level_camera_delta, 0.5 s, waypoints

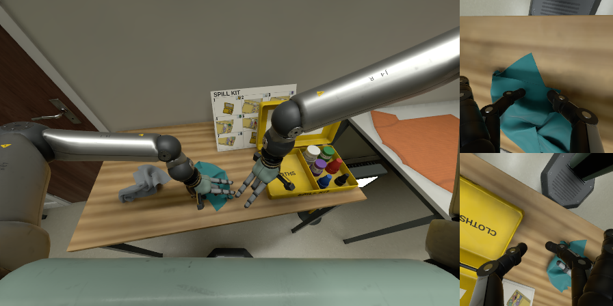R 118 517 259, -1 100 1, -75 -1 -66, 29, tips 0 -24 145, 23 103 129, 0 23 146, -23 101 130. L -86 621 258, 26 96 4, -95 27 -16, 35, tips 0 27 145, 23 -103 129, 0 -26 146, -23 -102 130. Base. Head 0 52. Camera 647, 0 79 61, 100 0 0

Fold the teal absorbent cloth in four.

R500500500500500500501t500500500i500500500m500501501r500502499 L493502494500500500501t500501500i500500500m500500500r500499500 B500500500
